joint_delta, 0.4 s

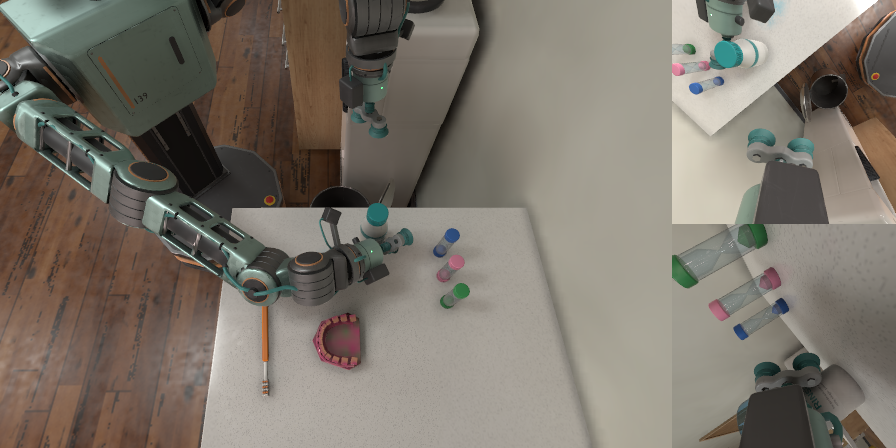R joints 91 -5 49 17 -31 -48 51, 785 80 962, 26 91 -31, -29 -24 -93, 40. L joints 149 -9 -5 71 -33 -65 -66, 631 146 1101, 16 -5 -99, -97 15 -17, 40. Torso joints 546. Camera 869 -188 1559, -29 32 -90, 71 70 2

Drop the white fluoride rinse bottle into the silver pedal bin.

R511508480522499533514500 L496501503495500500500500
